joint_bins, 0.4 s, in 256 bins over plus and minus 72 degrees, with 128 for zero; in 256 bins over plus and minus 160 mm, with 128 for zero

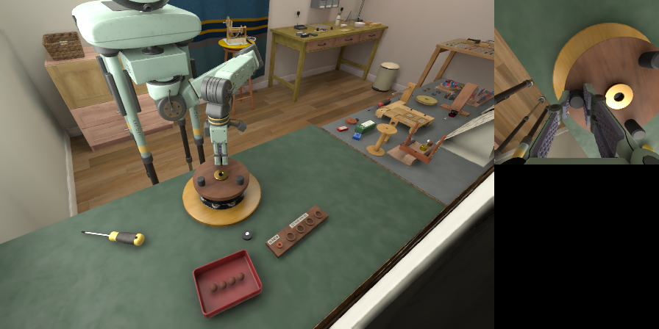R joints -82 110 69 131 61 92 -114, 542 53 112, -1 0 -100, 86 -50 -1, 22. Torso joints 599. Base. Camera 1083 -218 619, -61 43 -67, 56 83 2

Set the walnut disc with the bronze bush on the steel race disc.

130 124 127 129 130 130 126 1 128 128 128 128
